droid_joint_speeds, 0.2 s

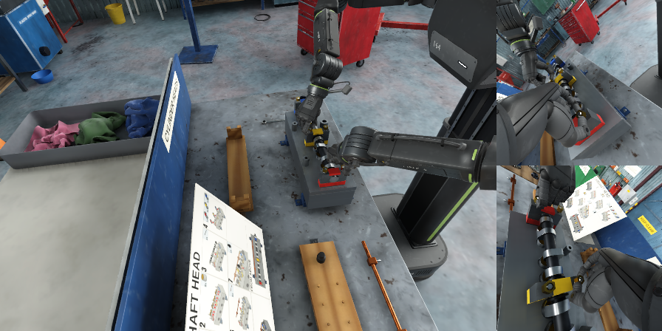R joints 89 28 -113 104 52 -41 53, 498 0 179, -2 -2 -100, 72 70 -3, 3, tips 14 29 90, 15 50 92, 6 37 53, -8 34 48, -18 34 43. L joints 84 57 -107 103 115 -47 -63, 449 179 181, 0 2 -100, 3 100 2, 3, tips 15 -28 90, 15 -50 91, 6 -37 53, -8 -34 48, -18 -34 43. Torso joints 854. Base. Camera 710 674 773, 0 -68 -73, -99 9 -9

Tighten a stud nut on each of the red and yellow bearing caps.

[-0.15, -0.32, 0.22, 0.09, -0.33, -1.41, 1.67, 1.00, 0.000, 0.000, 0.000, -0.004, 0.016, 0.008, 0.000, 0.000, 0.000, 0.000, 0.000, 0.000, 0.000, 0.000, 0.000, 0.09, -0.46, -0.02, -0.51, 0.32, -1.02, -1.46, 1.00, 0.000, 0.005, 0.000, 0.000, -0.010, 0.005, 0.000, 0.000, 0.000, 0.000, 0.000, 0.000, 0.000, 0.000, 0.000, -0.018, 0.000, 0.000, 0.00]
